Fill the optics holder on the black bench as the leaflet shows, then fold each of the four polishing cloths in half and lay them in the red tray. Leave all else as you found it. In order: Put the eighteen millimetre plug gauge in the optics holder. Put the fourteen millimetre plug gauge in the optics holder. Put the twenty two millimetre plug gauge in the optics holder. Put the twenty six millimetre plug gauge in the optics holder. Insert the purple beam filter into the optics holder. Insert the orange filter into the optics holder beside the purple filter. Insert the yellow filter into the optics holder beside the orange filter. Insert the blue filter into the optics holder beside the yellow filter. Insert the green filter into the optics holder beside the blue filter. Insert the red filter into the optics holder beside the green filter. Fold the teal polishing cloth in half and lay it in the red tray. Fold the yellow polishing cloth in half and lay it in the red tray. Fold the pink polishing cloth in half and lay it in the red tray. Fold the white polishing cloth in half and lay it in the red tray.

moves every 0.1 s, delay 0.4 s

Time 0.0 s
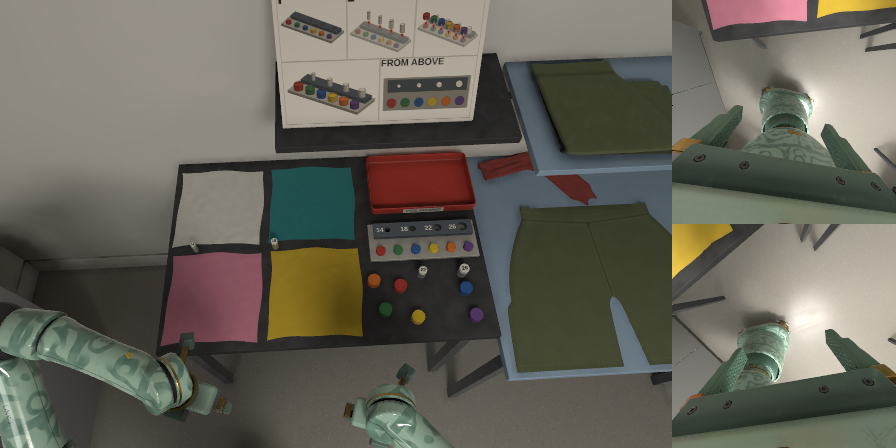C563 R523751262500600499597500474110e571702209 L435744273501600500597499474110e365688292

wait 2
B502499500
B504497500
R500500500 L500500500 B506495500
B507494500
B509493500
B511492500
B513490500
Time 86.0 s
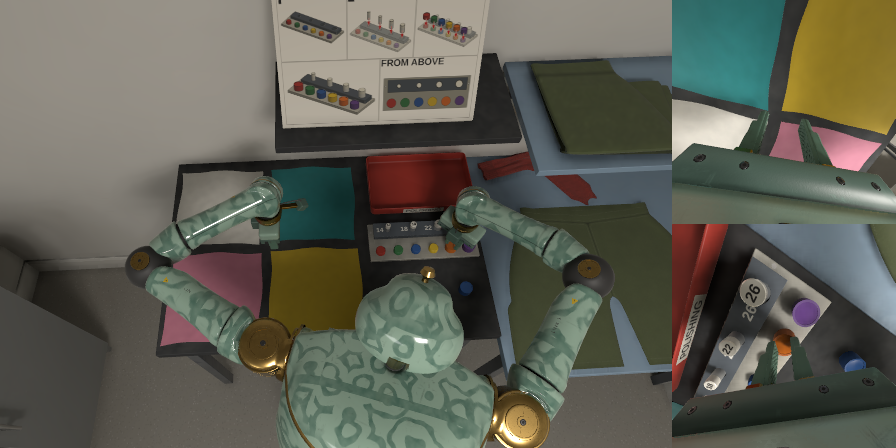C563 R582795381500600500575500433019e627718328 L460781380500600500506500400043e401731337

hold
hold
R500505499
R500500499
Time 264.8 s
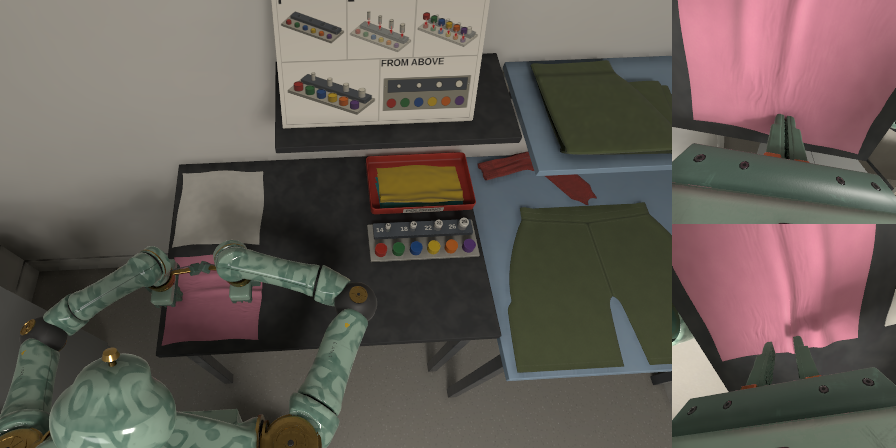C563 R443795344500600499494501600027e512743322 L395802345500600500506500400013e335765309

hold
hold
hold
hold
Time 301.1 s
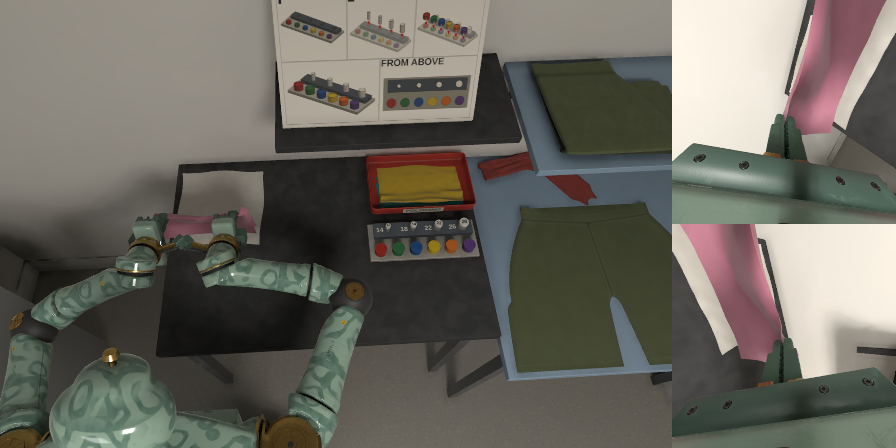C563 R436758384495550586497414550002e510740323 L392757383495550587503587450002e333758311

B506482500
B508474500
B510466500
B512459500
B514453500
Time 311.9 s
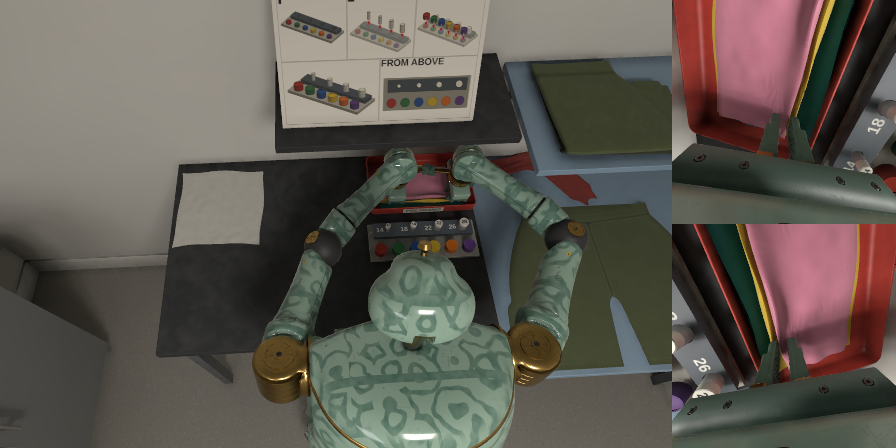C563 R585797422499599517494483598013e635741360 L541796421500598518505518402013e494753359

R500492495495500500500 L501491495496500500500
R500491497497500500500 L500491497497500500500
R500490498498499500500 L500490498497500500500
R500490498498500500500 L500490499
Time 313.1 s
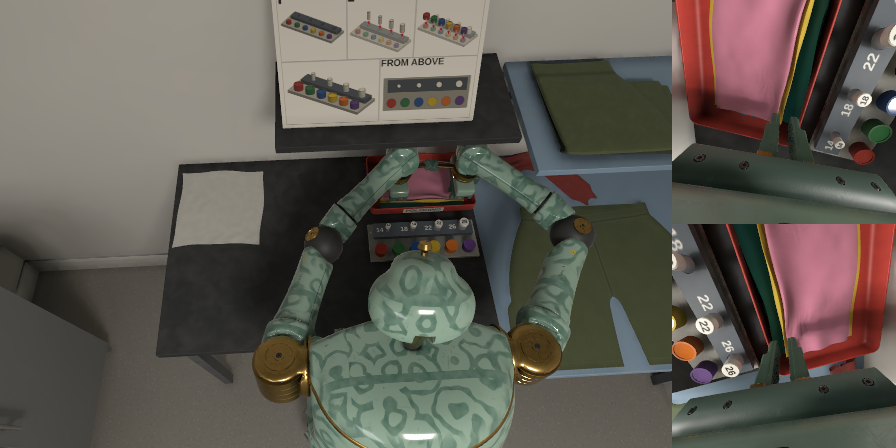C563 R585788418500600509494491599013e636736360 L541787417500600510505510401013e494750359

R500499499
hold
R499498499500500500509 L499499499500500500505
R494495500499500501500 L493497500
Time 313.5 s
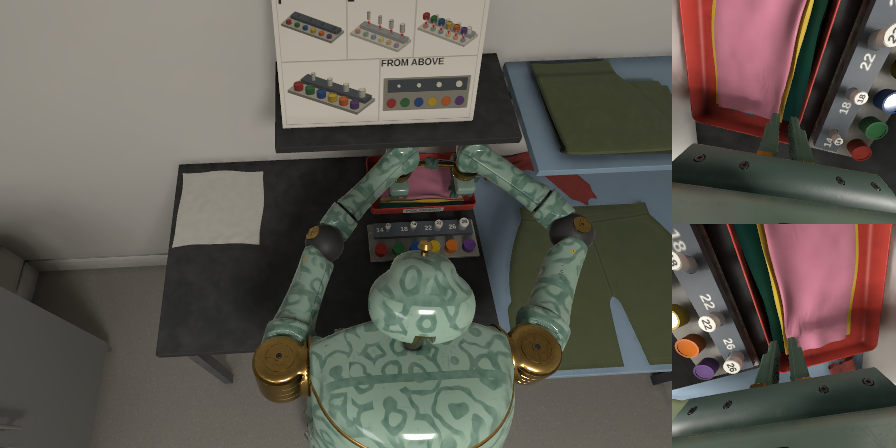C563 R585787418500600509494491599013e635735361 L541786417500600509505509401013e495748360

R487492501498500501510 L485494500499500500512
R477492502497500500500 L474493501498499500500
R468493502497500500507 L465493501497500500508
R462495503498500500500 L459494502496500500500
R459496503498500500504 L456496503496500500506
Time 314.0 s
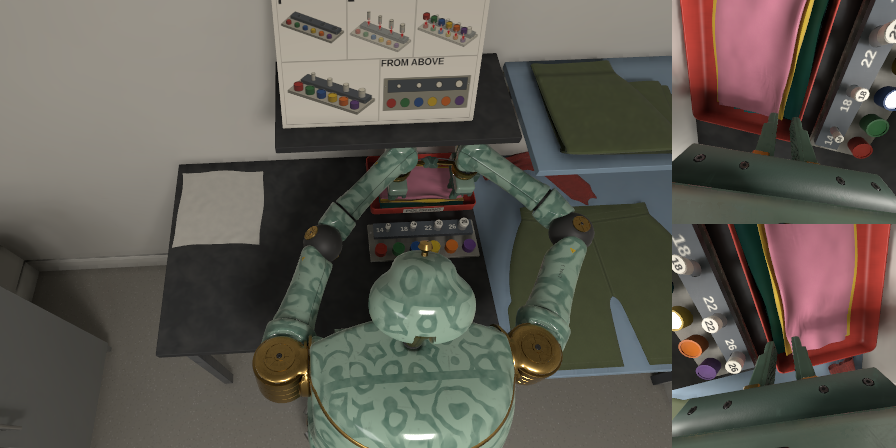C563 R584786418500600508495492600032e634734361 L540785417500600509505509401028e494748360

R458498502498500500500 L455498503
R457498501498500500500 L454499502498500501500
R457499501498500500500 L455499501497500501500e466497499
R458500501 L456500501e463493498
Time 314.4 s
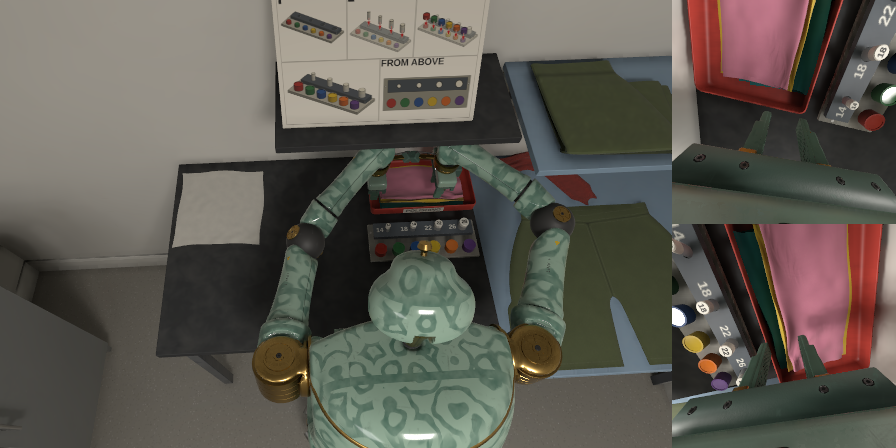C563 R572784419500600504494496600039e624732366 L527783418500600505506505400036e484750361

R458502500 L455502501e464496496
R458503500 L456503500
R462504499 L460504499
R467505499 L464505499
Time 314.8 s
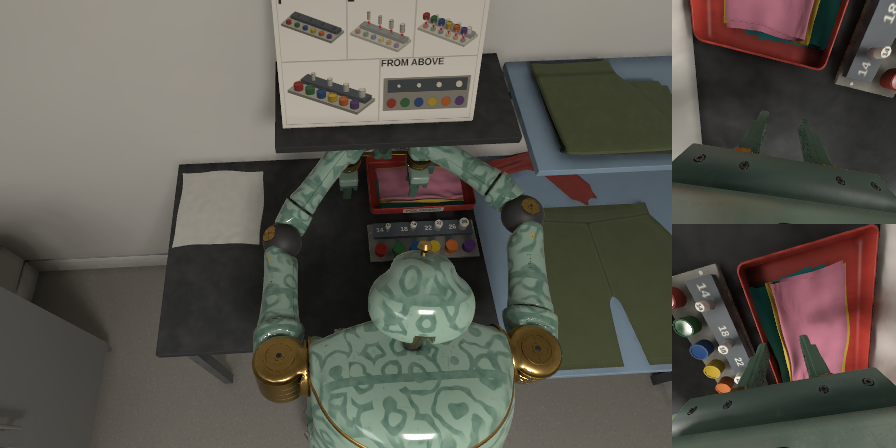C563 R552783420500600500494500600043e608731370 L506782419500600501506501400042e470750361

R476504499 L473504499
R484502499 L483503499
R493501499 L493501499
R498500499
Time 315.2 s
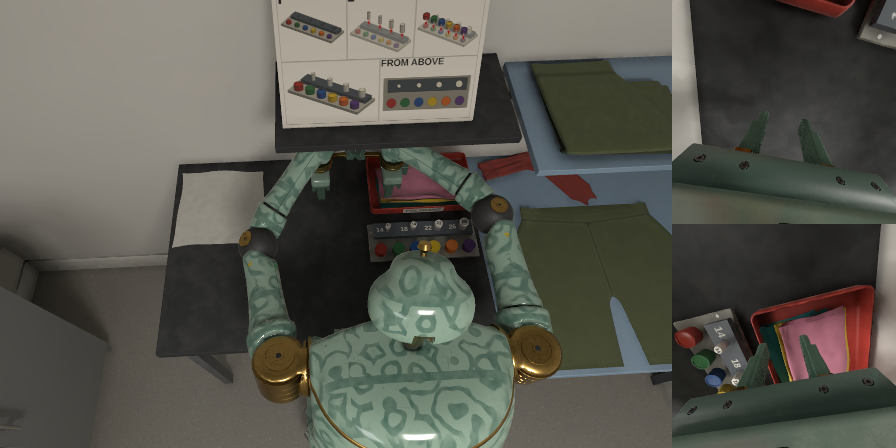C563 R536785420500600500494500600043e591732371 L488784419500600501506501400042e456750359

hold
R500499500 L500499499
hold
hold
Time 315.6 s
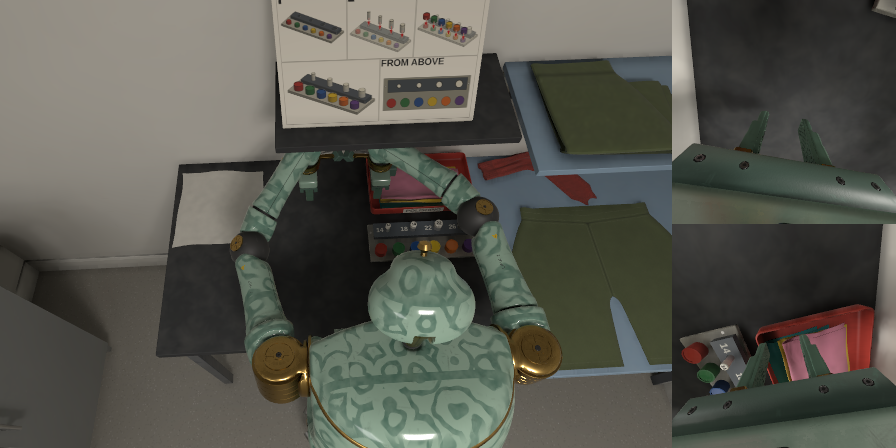C563 R530786420500600500494500600043e583733370 L482785419500600500506500400042e451751357

hold
B500505500
B500514500
B500525500
B500534500
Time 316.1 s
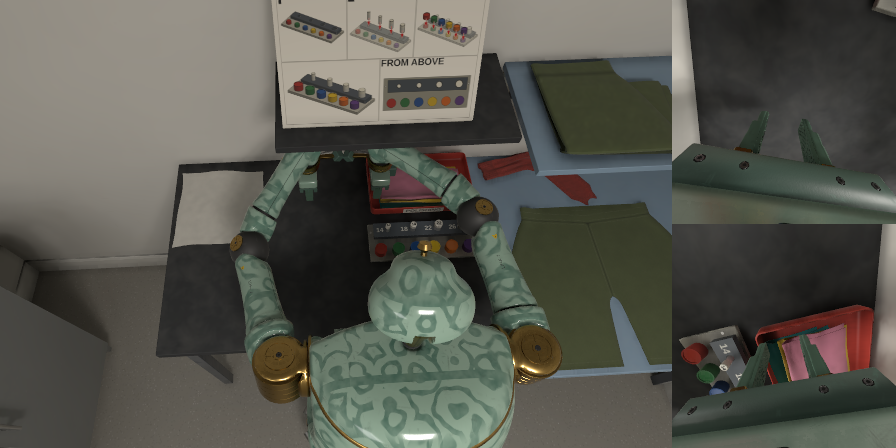C563 R529786420500600500494500600043e582733370 L482785419500600500506500400042e450751357

B500543500
B500551500
B500557500
B500562500
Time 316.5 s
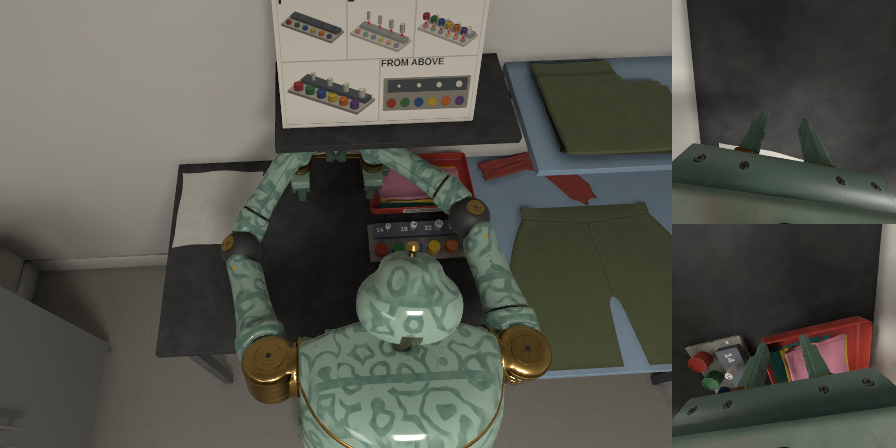C563 R523786419500600500494500600043e577733370 L475785419499600500506500400042e445751357

B500565500
B500568500
B499567500
B499566500
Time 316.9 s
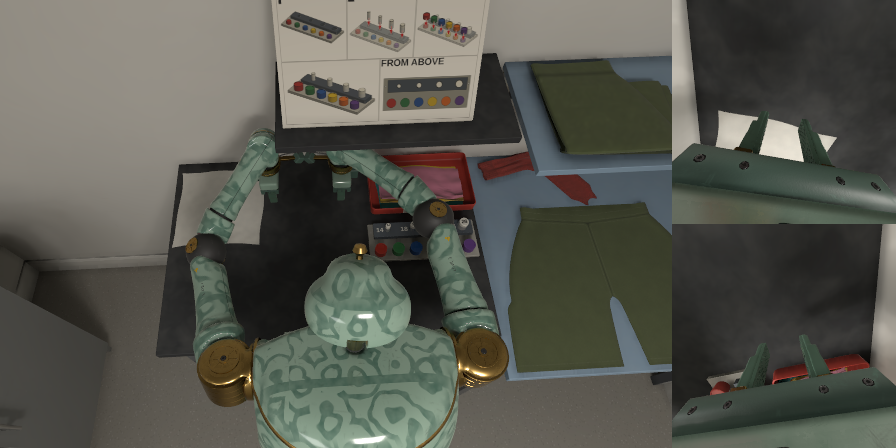C563 R501786418500600500494500600043e557733368 L453785417500600500506500400042e425751355

B500563500
B500558500
B500552500
B500545500
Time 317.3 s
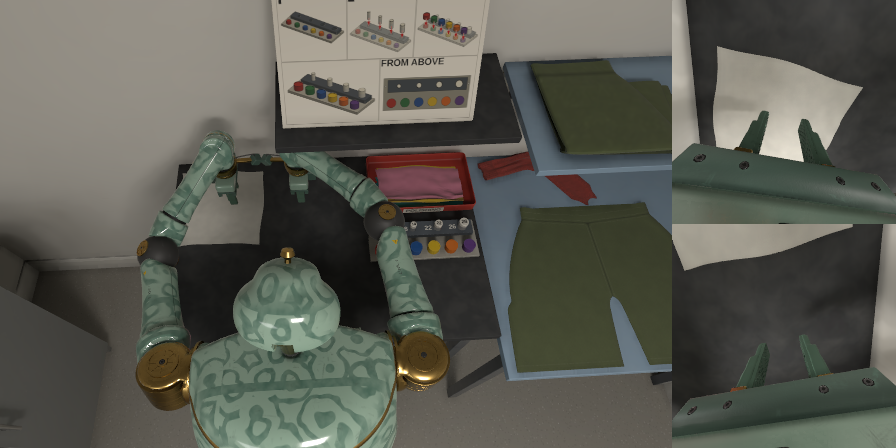C563 R473786416500600500494500600043e529733366 L425785415500600500506500400042e397751354

B500536500
B500526500
B500516500
hold
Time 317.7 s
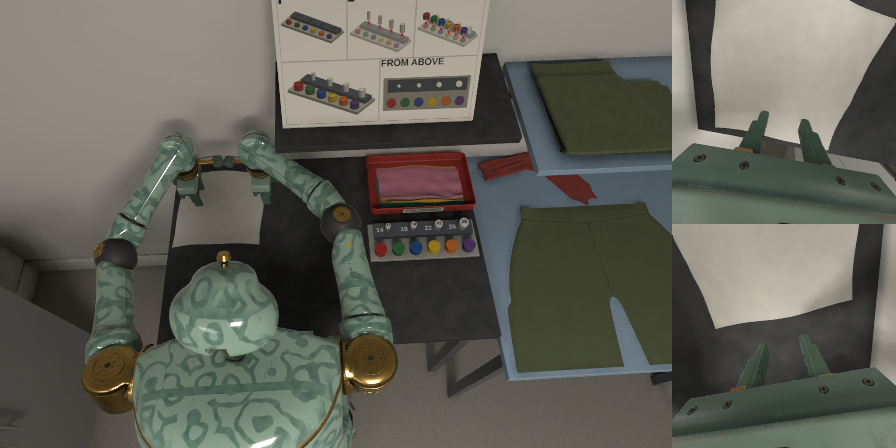C563 R449786415500600500494500600043e504733365 L401785414500600500506500400042e372751352

hold
hold
hold
hold
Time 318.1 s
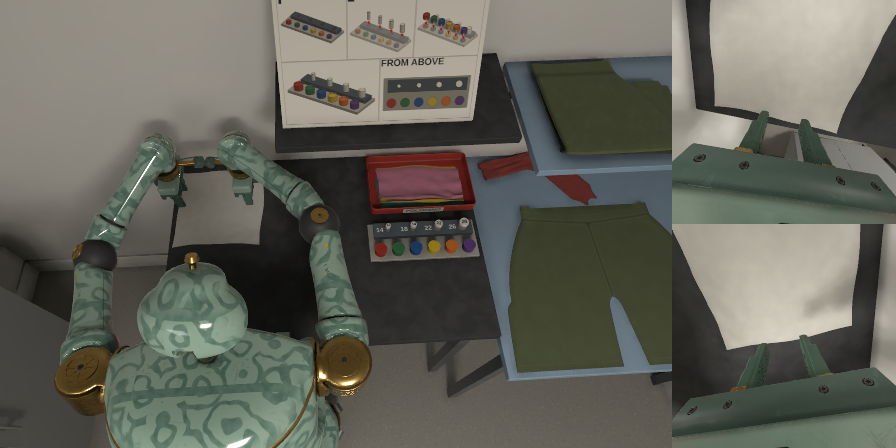C563 R439786414500600500494500600043e492733364 L391785413500600500506500400042e360751351

hold
hold
R500503499 L499503500
R500507499 L498507500
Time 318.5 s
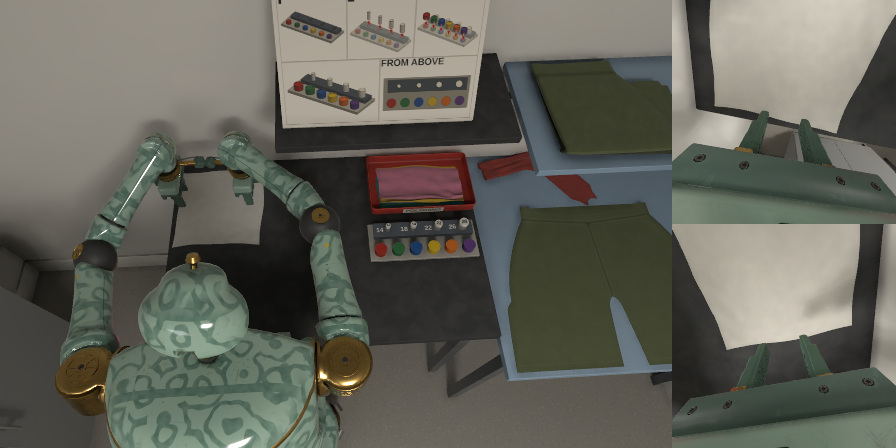C563 R439786414500600500494500600043e492733364 L391785413500600500506500400042e360751351

R500513499 L498512501
R500516500 L497516502
R500519500 L497519502
R499520499 L498520501499500500500
R500519499 L499518500
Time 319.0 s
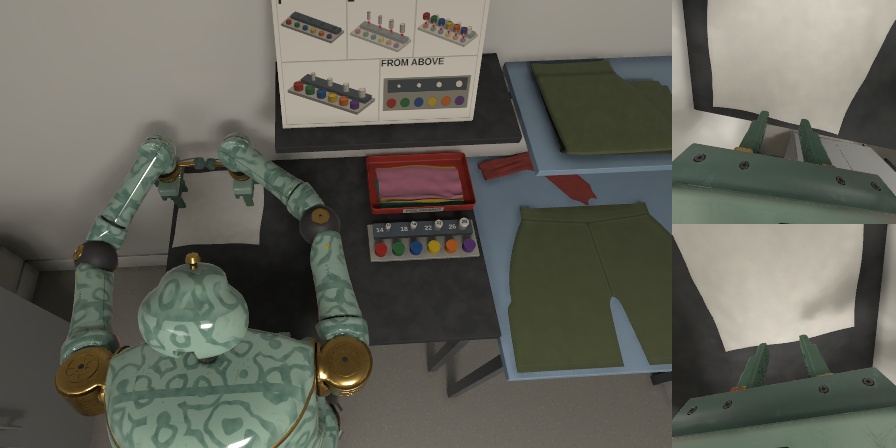C563 R439788414500600500494500600043e492733364 L391787413499600500506500400042e360752351

R500517499 L500517500
R500512500 L500512500
R500508499 L501507499
R500503499 L500503499
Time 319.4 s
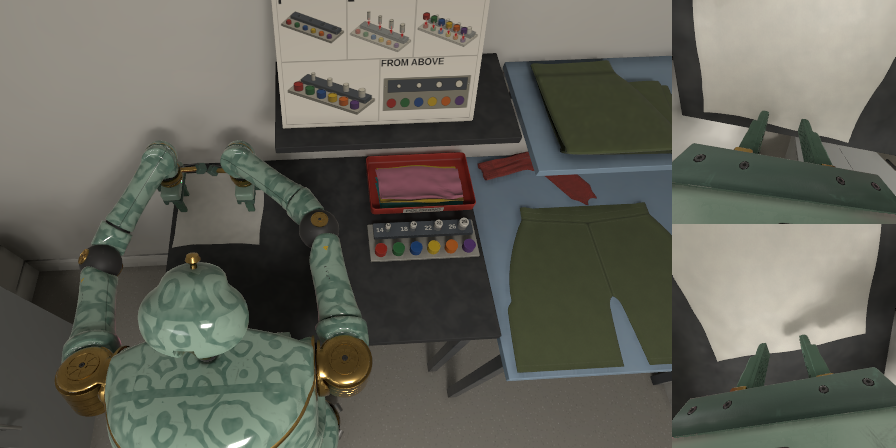C563 R439797414500600500494500600043e492738364 L390796414500600499506499400042e362757350

hold
hold
hold
hold
